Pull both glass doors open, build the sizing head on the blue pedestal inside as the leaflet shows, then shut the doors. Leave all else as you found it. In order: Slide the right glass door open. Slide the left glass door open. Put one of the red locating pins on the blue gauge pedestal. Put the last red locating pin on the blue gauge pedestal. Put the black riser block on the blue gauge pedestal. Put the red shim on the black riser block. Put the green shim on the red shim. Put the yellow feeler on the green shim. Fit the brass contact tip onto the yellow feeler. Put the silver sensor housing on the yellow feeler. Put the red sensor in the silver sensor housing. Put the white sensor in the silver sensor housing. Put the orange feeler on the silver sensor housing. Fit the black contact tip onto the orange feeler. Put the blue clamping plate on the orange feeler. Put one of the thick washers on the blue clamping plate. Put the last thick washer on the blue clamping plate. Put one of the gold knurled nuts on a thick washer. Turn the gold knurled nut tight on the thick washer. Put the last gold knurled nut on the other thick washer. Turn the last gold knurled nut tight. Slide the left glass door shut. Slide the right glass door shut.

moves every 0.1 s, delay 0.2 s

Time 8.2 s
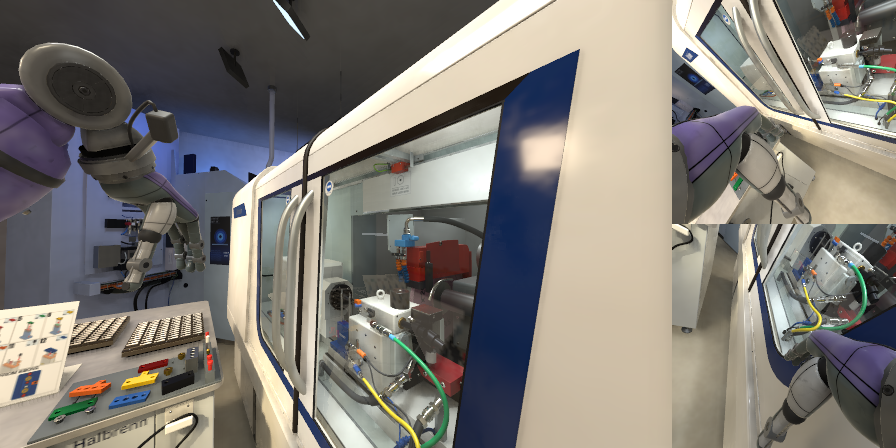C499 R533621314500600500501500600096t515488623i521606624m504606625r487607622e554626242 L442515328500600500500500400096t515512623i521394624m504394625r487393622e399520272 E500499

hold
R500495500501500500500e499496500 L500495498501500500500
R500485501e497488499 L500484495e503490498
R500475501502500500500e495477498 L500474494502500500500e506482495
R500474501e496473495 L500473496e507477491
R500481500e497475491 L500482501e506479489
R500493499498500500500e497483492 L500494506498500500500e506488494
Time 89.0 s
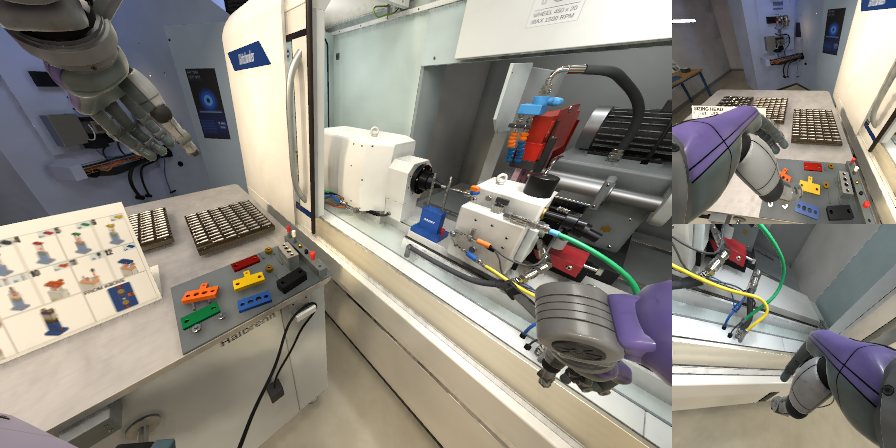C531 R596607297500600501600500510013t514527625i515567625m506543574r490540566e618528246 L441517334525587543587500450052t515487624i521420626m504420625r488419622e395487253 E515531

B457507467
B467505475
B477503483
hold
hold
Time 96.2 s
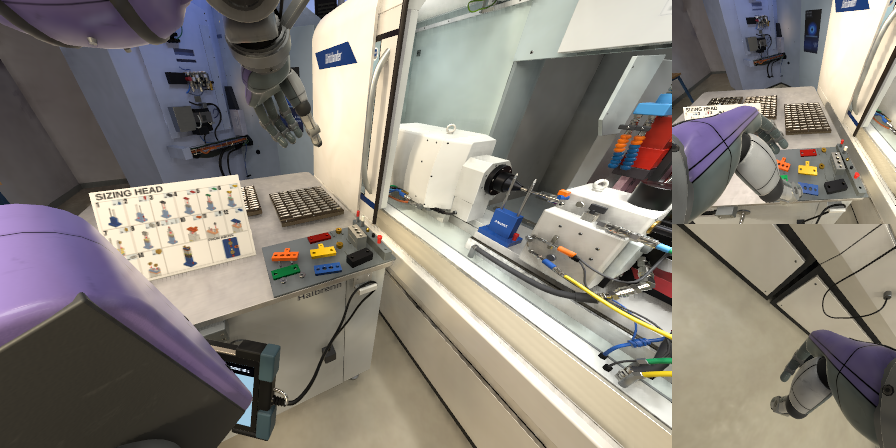C531 R583704181468588464590539516013t514527625i515567625m506543574r490540566e530604158 L487517349540587530561499421052t515487624i521420626m504420625r488419622e413487291 E537531

hold
Lt500501500i500498500m500502500
Lt500508501i499490501m500515493r500509497
Lt500517501i496484501m501529477r501531483
Lt500521499i495482499m502532459r502538463
Lt500517497i495485497m501520459r502528451
Lr502511463
Lm501501491
Lm500500497r500500494
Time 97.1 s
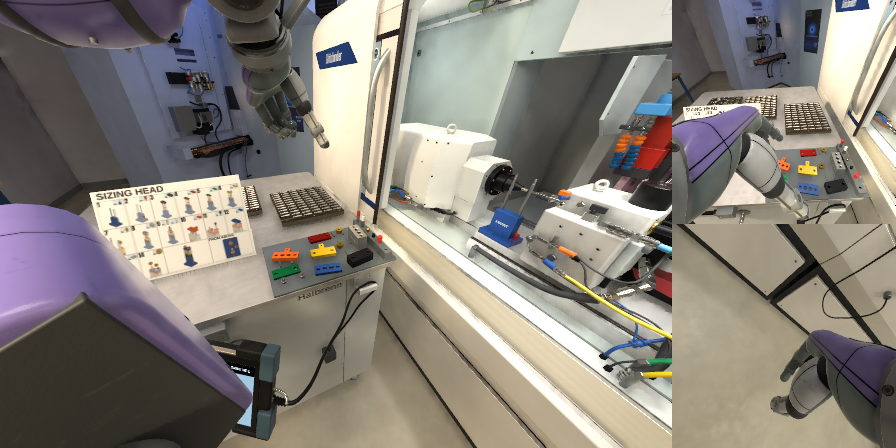C531 R583704181468588464590539516013t514527625i515567625m506543574r490540566e530604158 L487517349540587530561499421068t515509624i515397625m506456580r490460577e413487291 E537531

Lm500500498r500500498
hold
B506500498
B517498493
B531497487
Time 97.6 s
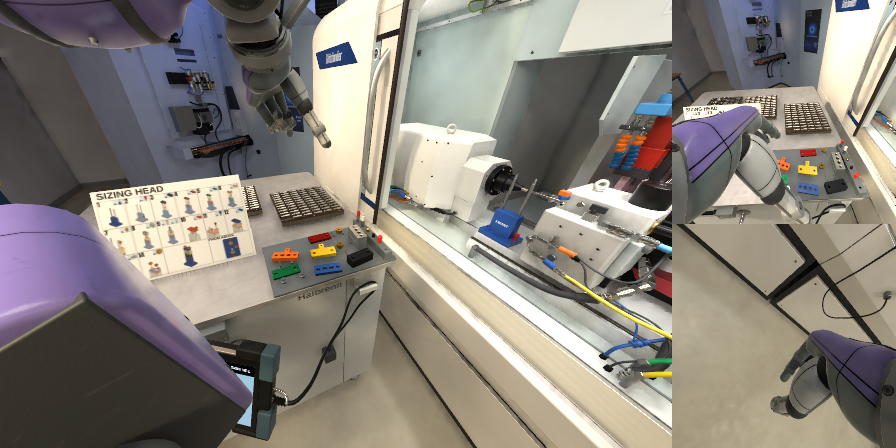C531 R583704181468588464591539516013t514527625i515567625m506543574r490540566e531604159 L487517349540587530561500421071t515512623i515395624m506456574r490460566e413487291 E537531

B544496482
B555495478
B562493475
B565492473
B565493473
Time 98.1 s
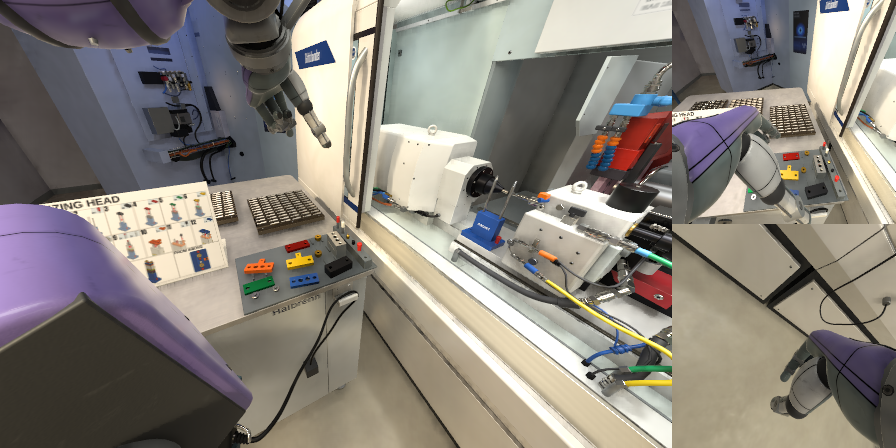C531 R583704181468588464591539516013t514527625i515567625m506543574r490540566e531604158 L487517349540587530561499421071t515512623i515395624m506456574r490460566e413487291 E537531

B560494475
B552495478
B540496483
B528497488
B515498494
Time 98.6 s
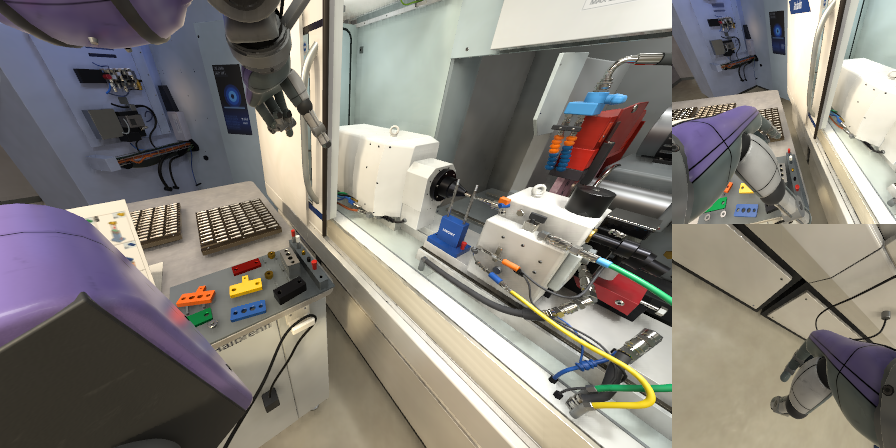C532 R583704180468588464590540516013t514527625i515567625m506543574r490540566e530604158 L487517349539587530561499421071t515512623i515395624m506456574r490460566e412487290 E537531

hold
hold
hold
hold
hold
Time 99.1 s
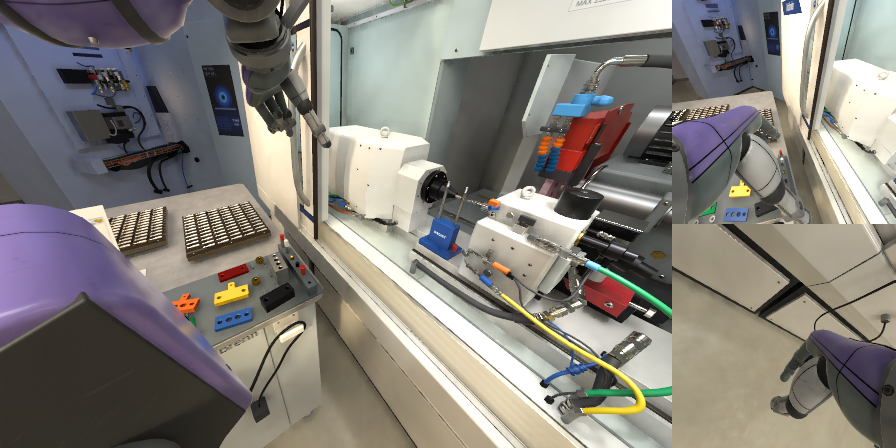C531 R583704181468588464591539516013t514527625i515567625m506543574r490540566e531604159 L487517349540587530561500421071t515512623i515395624m506456574r490460566e413487291 E537531

hold
hold
hold
hold
hold
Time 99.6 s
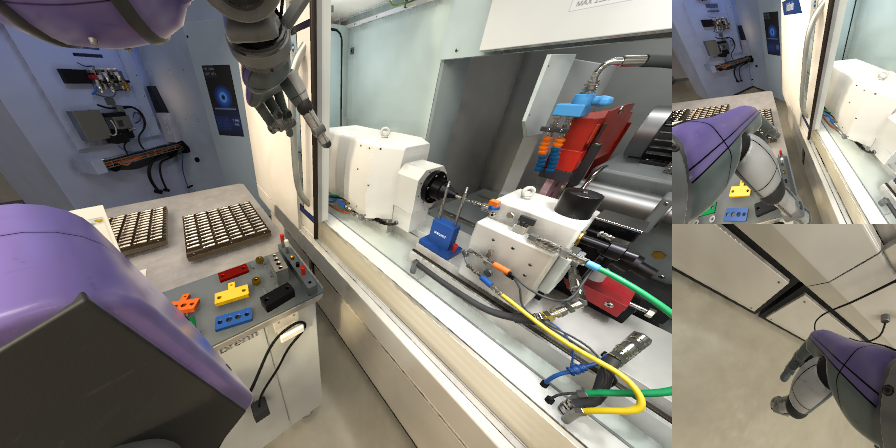C531 R583704181468588464590539516013t514527625i515567625m506543574r490540566e530604159 L487517349540587530561499421071t515512623i515395624m506456574r490460566e413487291 E537531

hold
L494506509500505502500t500489502i500505502
L487513519500510505500t500484502i500510502
L481521528500514507500t500484501i500511501
L479528531501516508500t500488500i500512500
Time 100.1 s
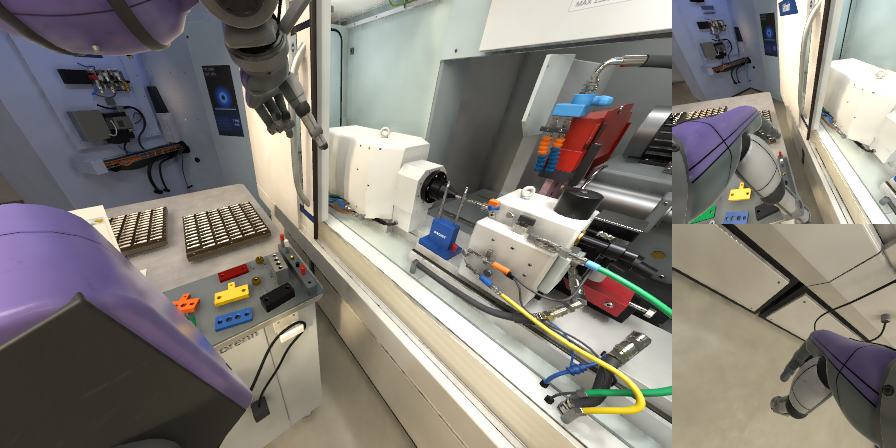C531 R583704181468588464590539516013t514527625i515567625m506543574r490540566e530604159 L484519353539588527556501417060t515503624i515400625m506456574r490460566e410491293 E537531

L479537532501515507500t500489500i500510500
L480542530501513506500t500487500i500511500
L483547525500513506500t500486500i500511500e487555512
L488547519501513507500i500510500e490531500
L490550514501511506500t500492500i500512500e491505489
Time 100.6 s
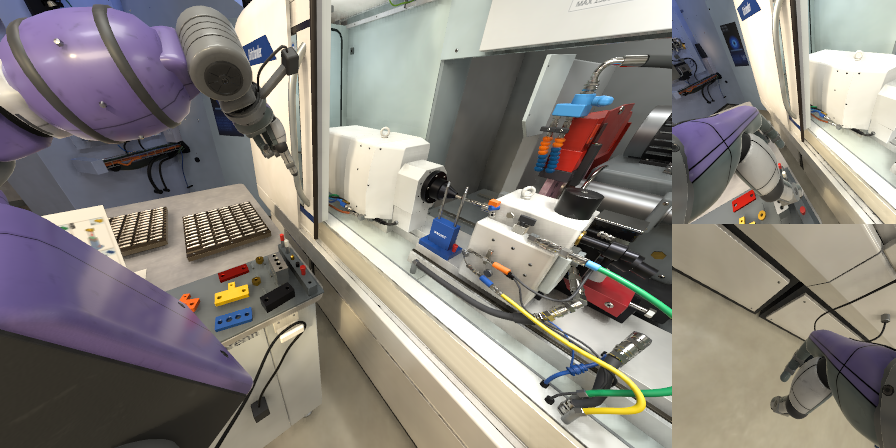C531 R583704181468588464590539516013t514527625i515567625m506543574r490540566e530604158 L474538367534592518532507405031t515483625i515418626m506456574r490460566e401517300 E537531

L488554511501509505500t500501500i500503500
L487558508500507504500t501491498i501512498m500500498r500500498
L487559506500506503500t500499500i500504500m500500501r500499500
L488559505500505502500t501494499i501508499m501500500
L489559504500505502500t499503501i499498501m500500501r500500501
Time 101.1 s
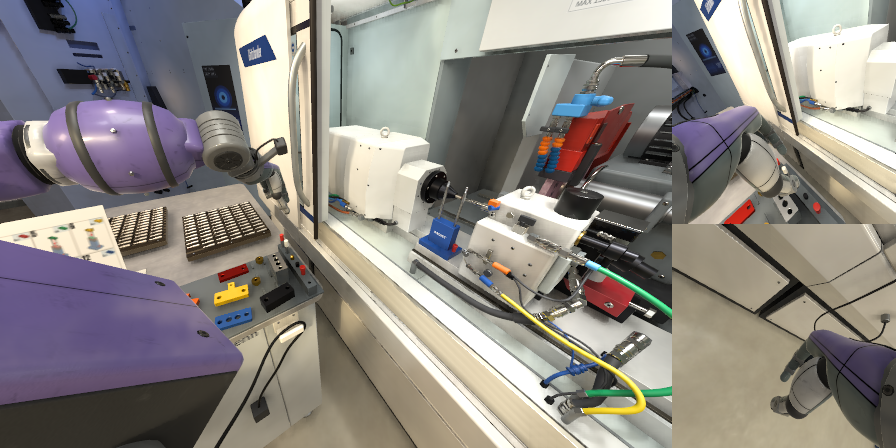C531 R583704181468588464590539516013t514527625i515567625m506543574r490540566e530603158 L468566373528595514515510402014t516473624i516432625m506456573r490460565e398518296 E537531

L490558502500504502500t500501500i500499500
L491554502501504502500
L493544501501503502500
L494536500500503502500
L497523500
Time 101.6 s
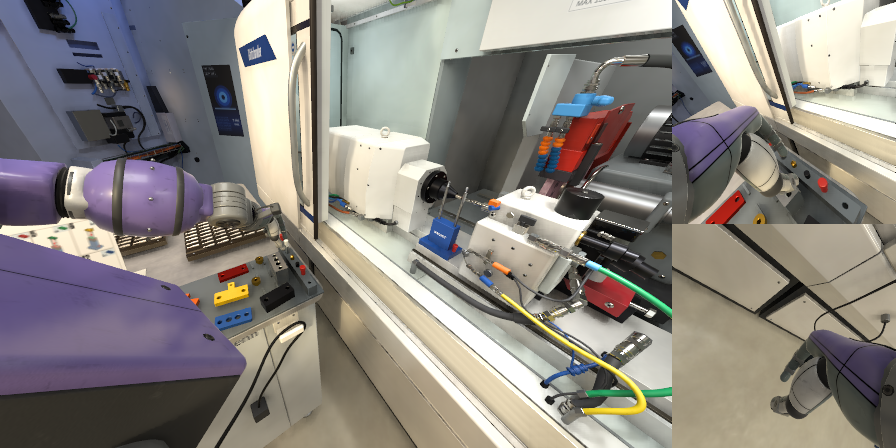C531 R583704181468588464590539516013t514527625i515567625m506543574r490540566e530603158 L463594374526596512507511401016t515475624i516431625m506456574r490460566e399523299 E537531

L498510500500501501500
hold
hold
hold
hold
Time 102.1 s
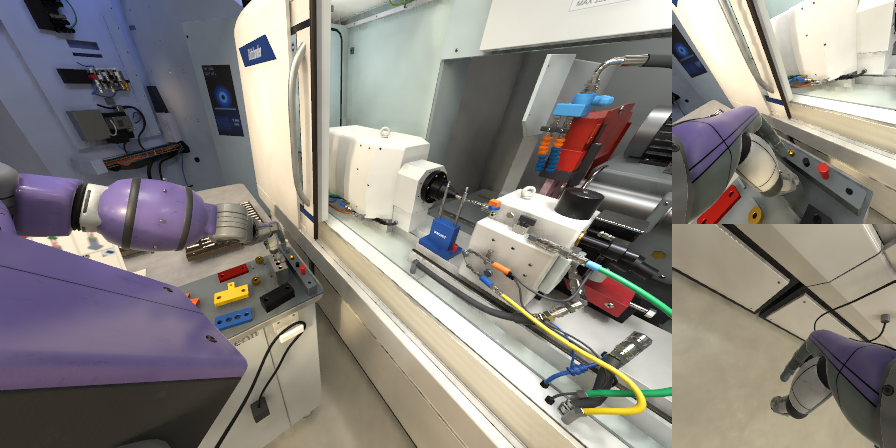C531 R583704181468588464590539516013t514527625i515567625m506543574r490540566e530604158 L462600374525596511505510401016t515475624i516431625m506456574r490460566e399525300 E537531

L512508503
L523516505
L528522506
L524521505500499500500
L517520503
L511518502
L504516501
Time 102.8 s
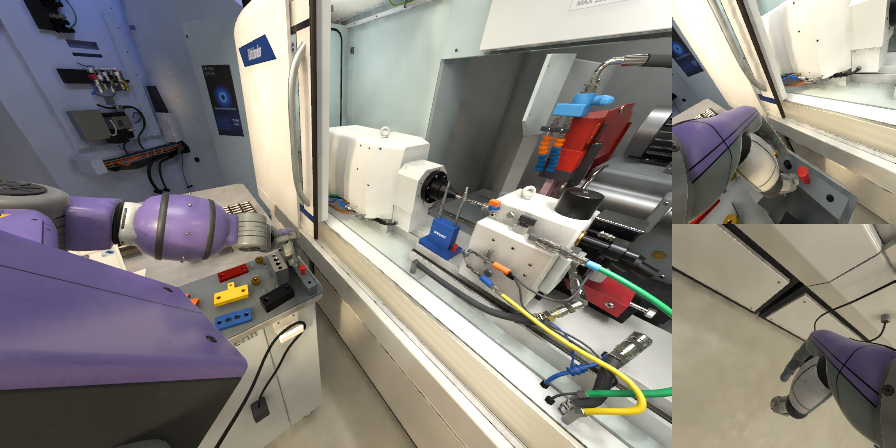C531 R583704181468588464590539516013t514527625i515567625m506543574r490540566e530603158 L473609376525596511505510401016t515475624i516431625m506456574r490460566e404539307 E537531

L501515500
L501510499
hold
L500500500
hold
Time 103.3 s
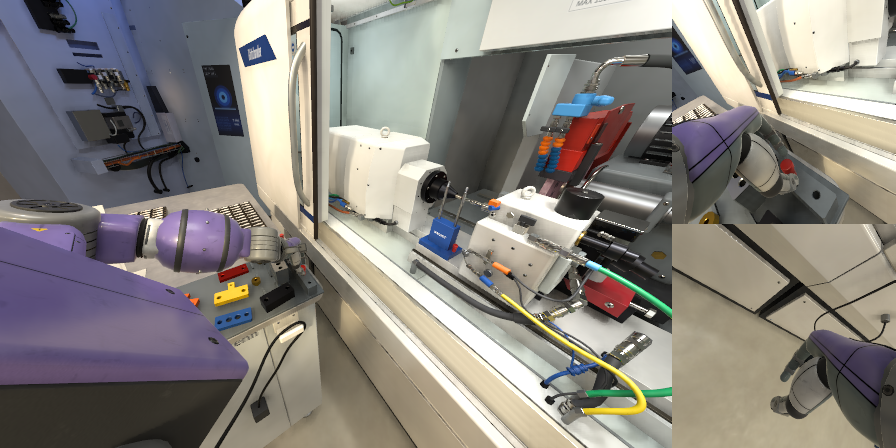C531 R583704181468588464590539516013t514527625i515567625m506543574r490540566e530603158 L475616377525596511506510401016t515475624i516431625m506456574r490460566e405543309 E537531

Lt500498500i500502500
Lt500496500i500504500
hold
Lt500496500i500504500
Lt500497500i500504500
Lt500497500i500504500
Lt500497500i500505500
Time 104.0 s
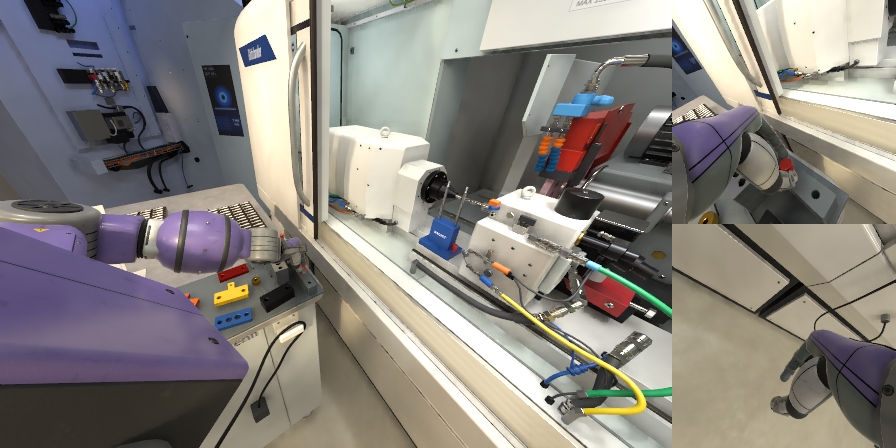C531 R583704181468588464590539516013t514527625i515567625m506543574r490540566e530603158 L475616377525596511506510401008t516470624i516436625m506456574r490460566e405543309 E537531

Lt499497500i500505500
Lt500499499i500502499
Lt500494498i500505498m500500499r500500499
Lt501490497i501509497m500500497r500500497
Lt501489497i501509497
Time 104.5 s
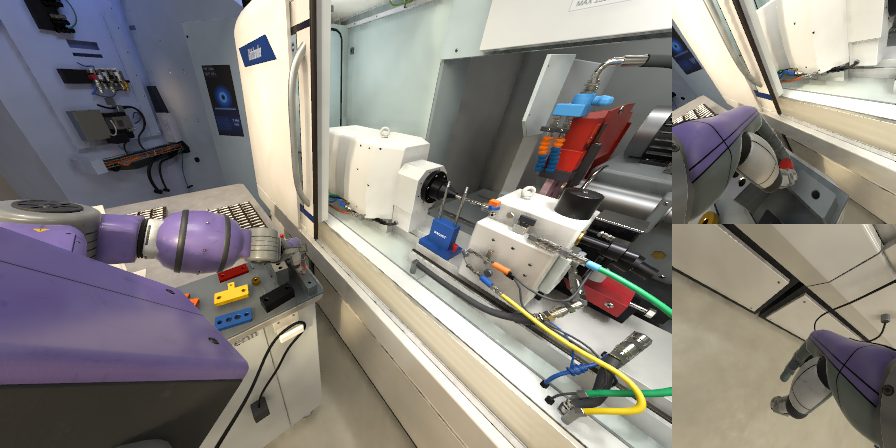C531 R583704181468588464590539516013t514527625i515567625m506543574r490540566e530603158 L475616377525596511506510401006t515469624i516440625m506456574r490460566e405543309 E537531

Li502510497m500500497r500500497
Lm500500497r500500497
Lm500500497
Lm500500497r500500497
hold
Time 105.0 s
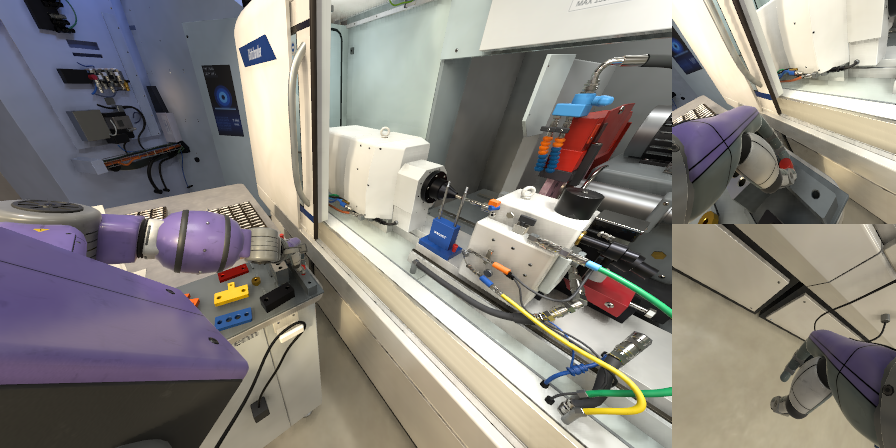C531 R583704181468588464590539516013t514527625i515567625m506543574r490540566e530603158 L475616377525596511506510401005t515468624i516440625m506456569r490460561e405543309 E537531

L500498500m500500497r500499497
L500490500
L500480500
L500475500t501489497m500500497r500499498
L500472500
L501464503500502500500
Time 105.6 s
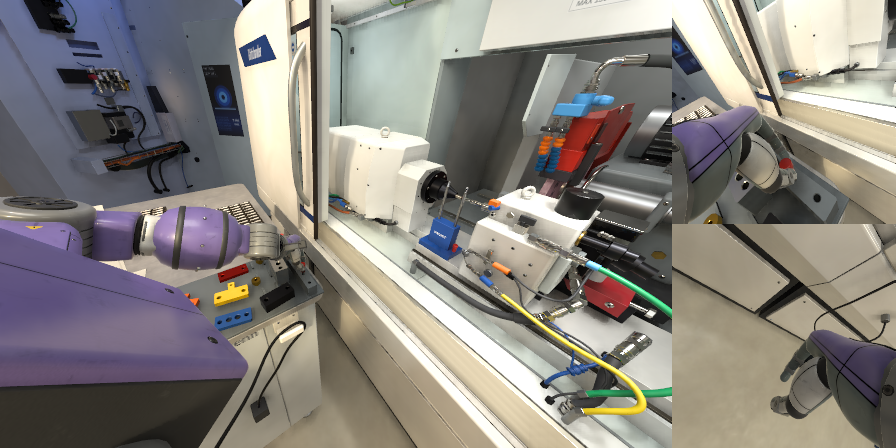C531 R583704181468588464590539516013t514527625i515567625m506543574r490540566e530603158 L475610376525596511506510401005t515468624i516440625m506456565r490459557e404539308 E537531

L503456505500503500500
L504450508500505500500
L506449509500506499500
L507446512500507499500
L509446513500508500500
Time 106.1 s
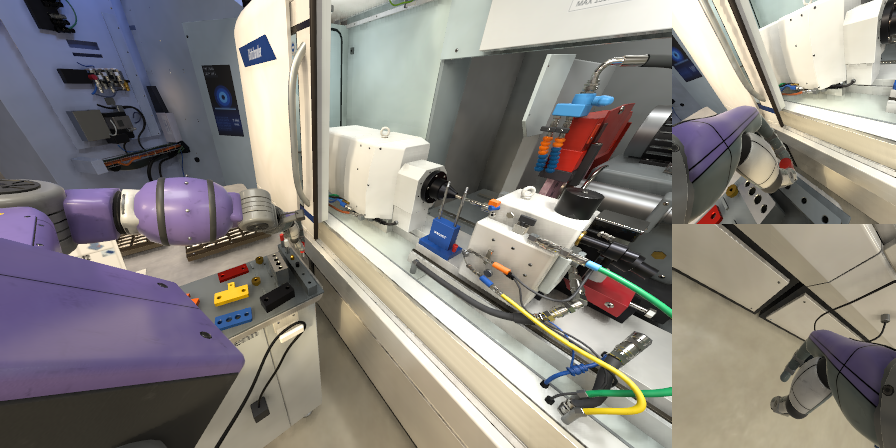C531 R583704181468588464590539516013t514527625i515567625m506543574r490540566e530603158 L476590379526596510501511401005t515468624i516440625m506456563r490458556e403533306 E537531

L510447515500509500500
L511450517500510500500
L512456518500511500500
L512462518500512500500
L511471517500511500500e527510521
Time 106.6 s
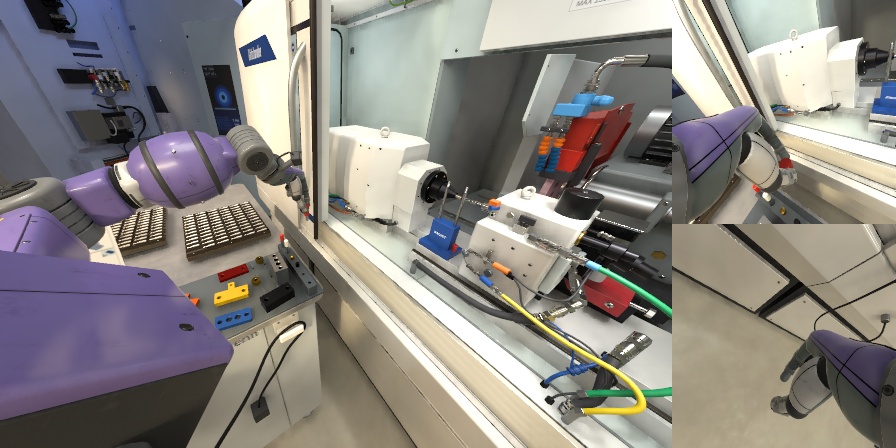C531 R583704181468588464590539516013t514527625i515567625m506543574r490540566e530604158 L481563386528596506485510402005t515468624i516440625m506456563r490458556e409540313 E537531

L510478515501509500500
L506489508501505500500
L502496503
hold
L500500500
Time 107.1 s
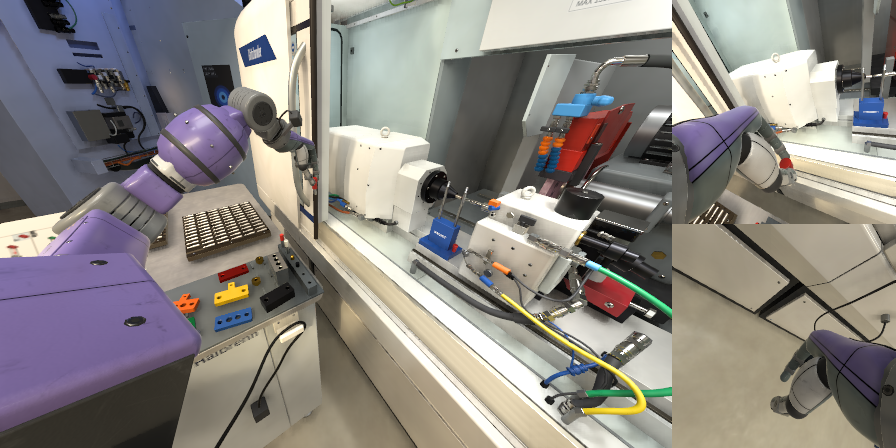C531 R583704181468588464590539516013t514527625i515567625m506543574r490540566e530604158 L485551393528596502471511405005t515468624i516440625m506456563r490458556e419543320 E537531

B501500499
B507501492
B520504479
Lt502490497m500499500r499499500 B534506464
B548508451
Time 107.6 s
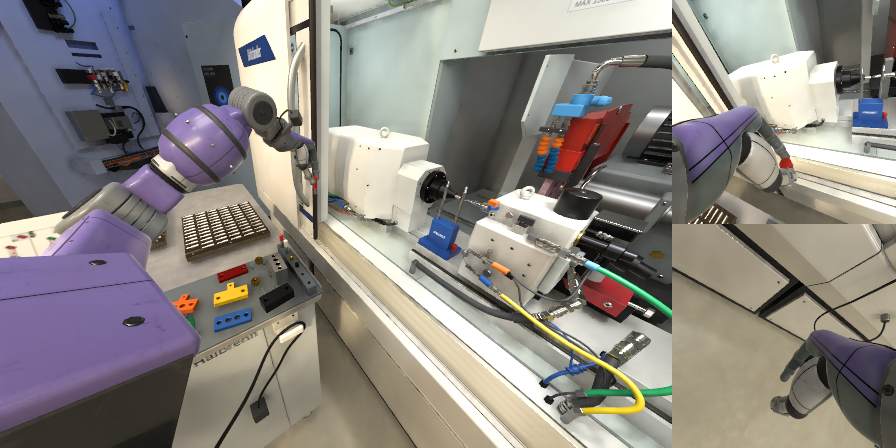C531 R583704181468588465591539516013t514527625i515567625m506543574r490540566e531604160 L486551393529596503471511405005t515468624i516440625m506456563r490458556e421543323 E537531

B557509442
B562509437
B561509436
B559509438
B553508444
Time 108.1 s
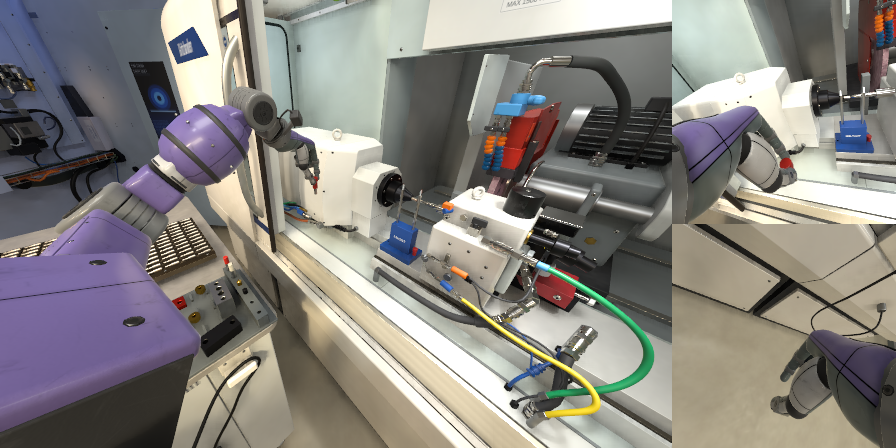C532 R583704181468588464591539516013t514527625i515567625m506543574r490540566e530603160 L486552393528596502471511405005t516468624i516440625m506455563r489457556e423543324 E537531

B542506457
B528505470
B513503485
hold
hold
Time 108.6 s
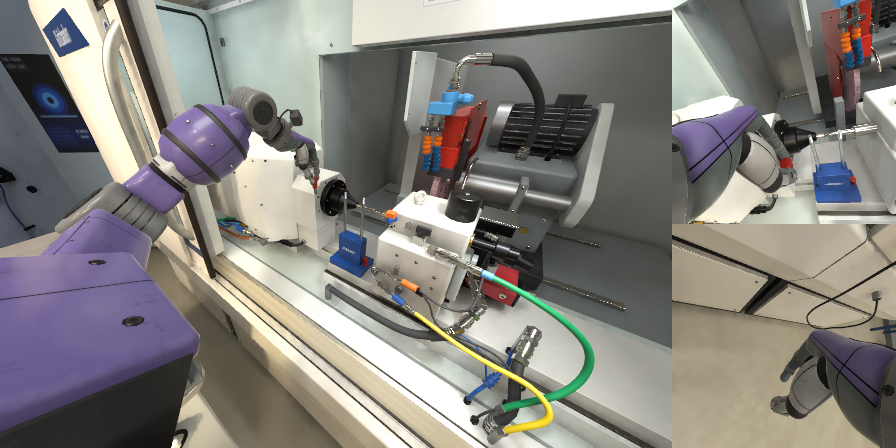C532 R583704180468588464590540516013t514527625i515567625m506543574r490540566e530603157 L485552392528596502471510405005t516468624i516440625m506455563r489457556e418543319 E537531

hold
hold
hold
hold
hold
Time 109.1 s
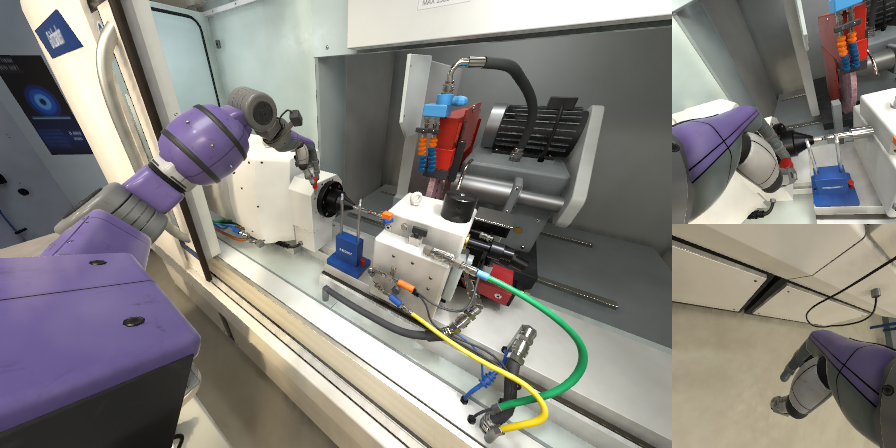C531 R583704181468588464590539516013t514527625i515567625m506543574r490540566e530604158 L485551393528596502471511405005t516468624i516440625m506455563r489457556e419543320 E537531

hold
hold
L501514502
L502528504
L503542505499500501500
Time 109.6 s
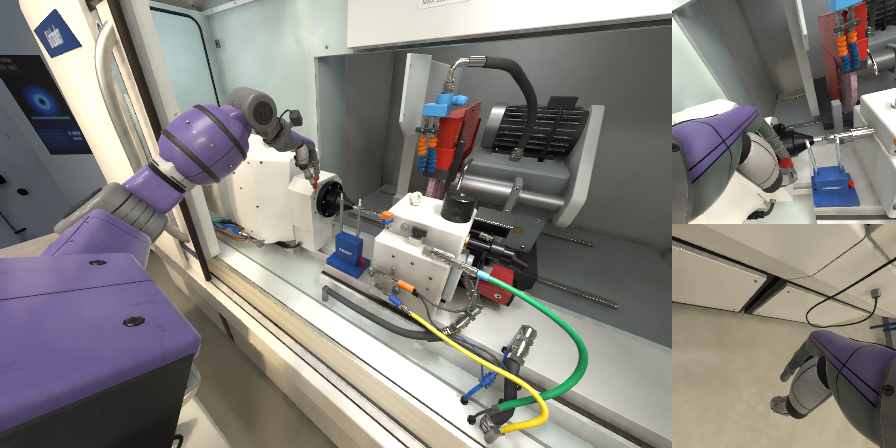C531 R583704181468588464590539516013t514527625i515567625m506543574r490540566e530604158 L485551393528596502471511405005t516468624i516440625m506455563r489457556e418543320 E537531

L503548506
L504553507
L504553507499499500500
L503552507
L504553508499500501500
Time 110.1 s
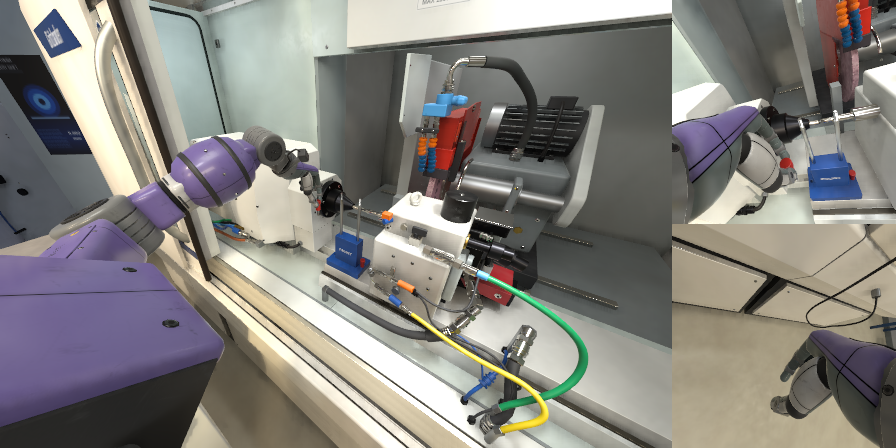C531 R583704181468588464590539516013t514527625i515567625m506543574r490540566e530604158 L487575396527596501471510405005t516468624i516440625m506455563r489457556e417549318 E537531

L506553510499500501500
L509552513
L513546518
L516543522
L518537524
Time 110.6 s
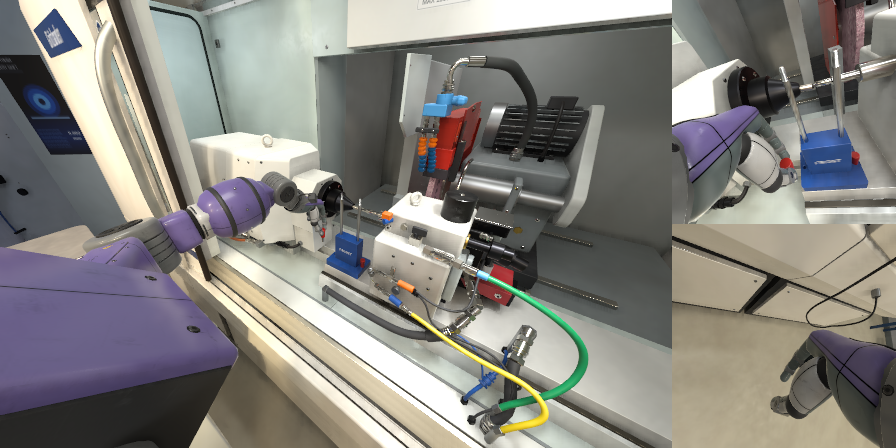C531 R583704181468588464590539516013t514527625i515567625m506543574r490540566e530604158 L490601401527596499471507404005t516468624i516440625m506455563r489457556e425560320 E537531

L517529523
L514521518
L510515513
L506508508
hold
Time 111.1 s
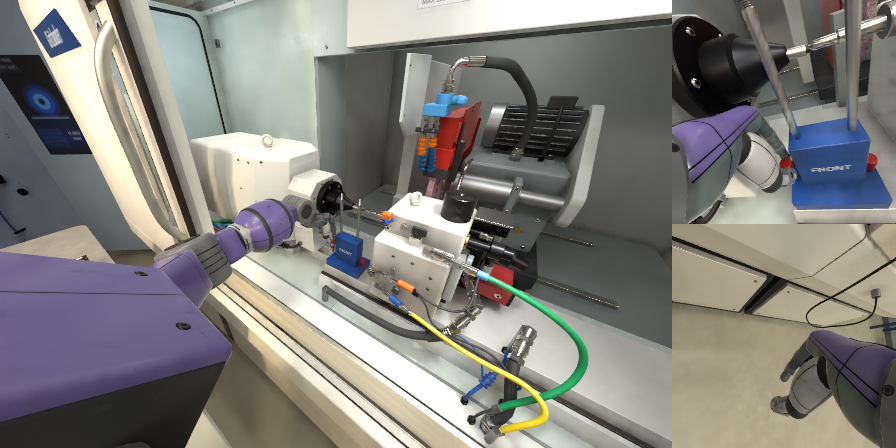C531 R583704181468588464590539516013t514527625i515567625m506543574r490540566e530604158 L498617411527596499471507404005t516468624i516440625m506455563r489457556e442567324 E537531

L501500501
hold
hold
Lt502488497i501511496
L501501501t503486496i502513495
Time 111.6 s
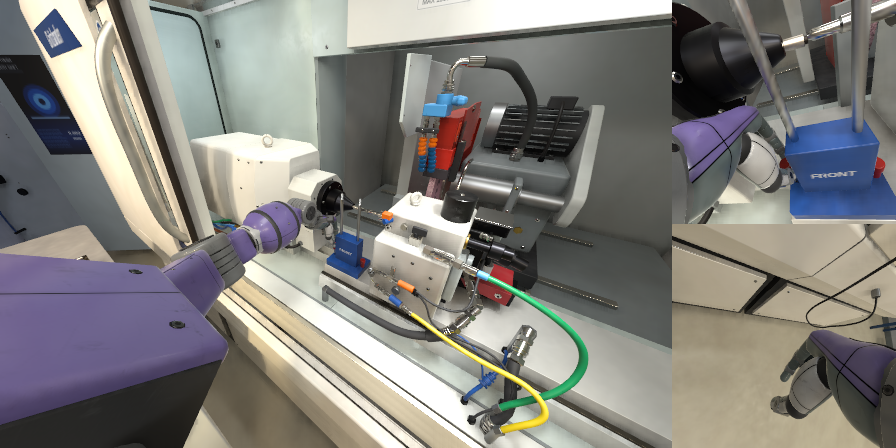C531 R583704181468588464590539516013t514527625i515567625m506543574r490540566e530604158 L499619413526596500471507404005t515468624i516440625m506455563r489457556e444568324 E537531

L502503503t503485496i502514495
L502505503
L502506502t502485495
L501506501
L501506501
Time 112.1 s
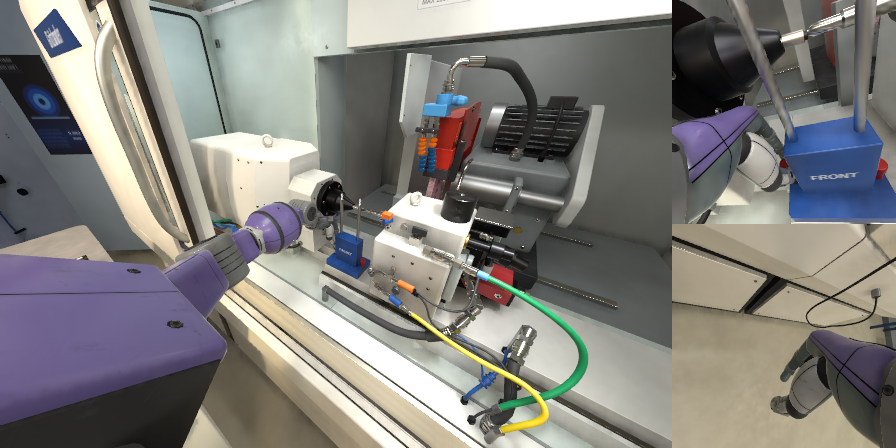C531 R583704181468588464590539516013t514527625i515567625m506543574r490540566e530604158 L500621414527596500471507404004t516467624i516440625m506455563r489457556e446568325 E537531

L500506500
L500506500
L500507500
L500499500
hold
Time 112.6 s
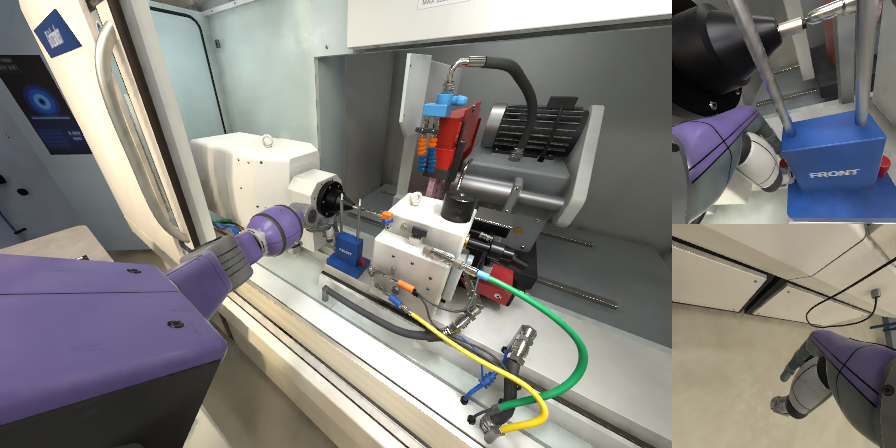C531 R583704181468588464590539516013t514527625i515567625m506543574r490540566e530604158 L500624414526596500471507404004t516467624i516440625m506455563r489457556e448569325 E537531

hold
hold
hold
hold
L500502500
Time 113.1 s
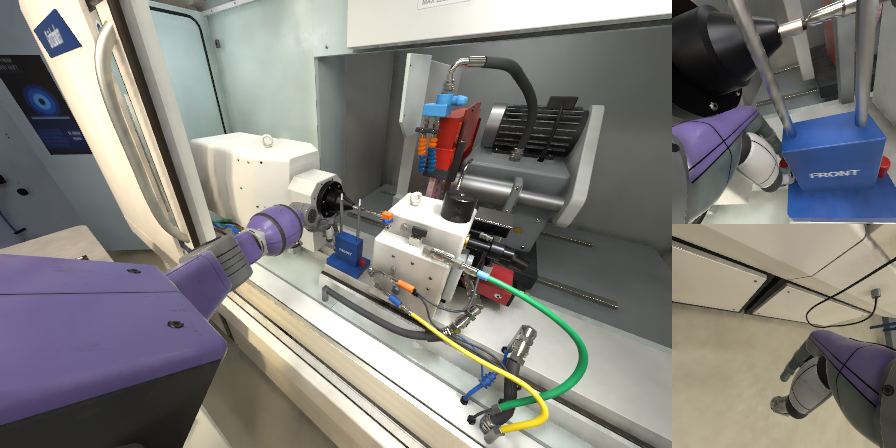C531 R583704181468588464590539516013t514527625i515567625m506543574r490540566e530604158 L500622414526596500471508404004t516467624i516440625m506455563r489457556e447569325 E537531

L500504500
L500506499
L500506500
L500506500
L501506500
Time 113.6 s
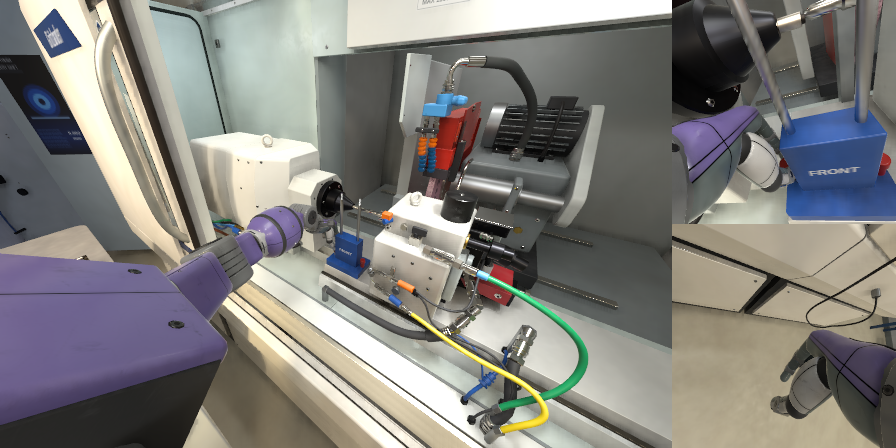C531 R583704181468588464590539516013t514527625i515567625m506543574r490540566e530604158 L500624414526596500471507404004t516467624i516440625m506455563r489457556e448569324 E537531

L500506500499499501500
L500505500
L500503500500500500500
hold
hold
